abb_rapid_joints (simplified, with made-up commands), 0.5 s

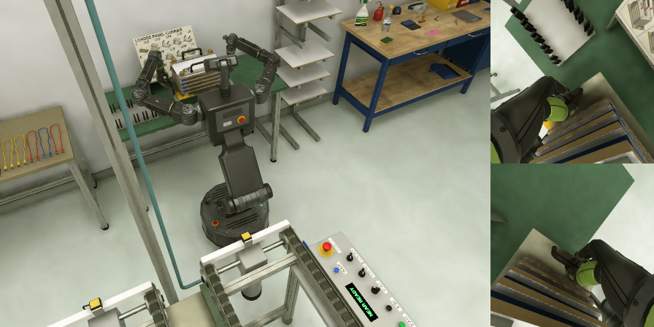R joints 94 45 -72 91 99 -104 138, 506 -175 1079, -1 71 -70, 2 -70 -71, 0, tips 17 45 122, 22 53 126, 7 46 123, -13 49 122, -28 60 110. L joints 95 43 -73 83 98 -104 133, 531 190 1080, 0 -71 -70, 0 -70 71, 0, tips 16 -47 123, 21 -54 125, 6 -48 123, -13 -51 123, -28 -63 110. Torso joints 407. Base. Camera -1515 586 2442, 62 -28 -73, -42 -91 -1
T_ROB_R: MoveAbsJ [94.2,44.6,-71.8,90.8,98.6,-104.3,137.6], v10, fine, tool0;
T_ROB_R: g_MoveTo 0.0;
T_ROB_R: Set_thumb [17.1,45.1,122.3];
T_ROB_R: Set_index [22.2,52.7,125.8];
T_ROB_R: Set_middle [7.0,46.0,122.5];
T_ROB_R: Set_ring [-12.8,48.6,122.0];
T_ROB_R: Set_little [-27.7,59.6,110.0];
T_ROB_L: MoveAbsJ [95.4,42.8,-73.5,83.3,97.9,-104.3,133.4], v10, fine, tool0;
T_ROB_L: g_MoveTo 0.0;
T_ROB_L: Set_thumb [15.6,-47.0,122.6];
T_ROB_L: Set_index [21.4,-54.3,125.5];
T_ROB_L: Set_middle [5.5,-48.5,123.1];
T_ROB_L: Set_ring [-13.4,-51.3,123.1];
T_ROB_L: Set_little [-28.2,-62.8,110.0];
Set_torso [406.6];
Set_base [0.0,0.0,0.0];

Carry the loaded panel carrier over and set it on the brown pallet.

T_ROB_R: MoveAbsJ [95.2,44.5,-71.6,90.0,99.2,-105.7,137.7], v300, fine, tool0;
T_ROB_R: g_MoveTo 0.2;
T_ROB_R: Set_thumb [21.3,80.5,99.5];
T_ROB_R: Set_index [18.1,26.4,111.7];
T_ROB_R: Set_middle [4.9,38.9,118.6];
T_ROB_R: Set_ring [-11.1,40.8,119.0];
T_ROB_R: Set_little [-27.2,52.6,108.6];
T_ROB_L: MoveAbsJ [96.4,42.6,-73.3,82.4,98.3,-105.8,133.4], v300, fine, tool0;
T_ROB_L: Set_thumb [21.5,-83.6,97.7];
T_ROB_L: Set_index [19.1,-30.1,112.9];
T_ROB_L: Set_middle [5.0,-39.9,118.3];
T_ROB_L: Set_ring [-11.5,-41.6,118.7];
T_ROB_L: Set_little [-27.1,-57.7,108.6];
Set_torso [407.5];
Set_base [-67.4,-103.9,1.4];
